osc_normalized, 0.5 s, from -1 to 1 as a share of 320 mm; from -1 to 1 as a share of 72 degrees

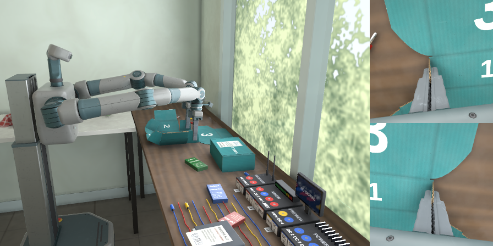R 785 -107 30, -7 -6 -100, -2 -100 7, 2. L 790 119 31, -7 6 -100, -2 -100 -6, 2. Base. Camera 388 -1771 655, 19 94 -30, 98 -20 -1

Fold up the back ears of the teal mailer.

[-0.037, -0.003, 0.030, -0.007, -0.228, -0.002, 1.00, -0.035, 0.003, 0.030, 0.000, -0.227, 0.000, 1.00, 0.000, 0.000, 0.000]
